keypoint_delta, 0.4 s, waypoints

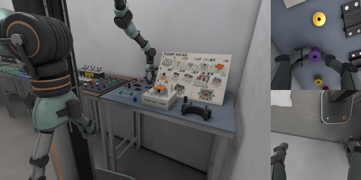R -146 237 237, 0 100 0, 30 0 95, 126, tips 0 -75 146, 12 74 147, -12 74 147. L 113 353 1135, 0 100 0, -80 0 -60, 20, tips 0 19 144, 12 -18 145, -12 -19 146. Base. Camera 374, -1 35 94, 100 2 0

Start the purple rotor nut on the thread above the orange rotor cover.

R500500500 L496488497512501509488501492t500492497i500505499m500509497 B500500500
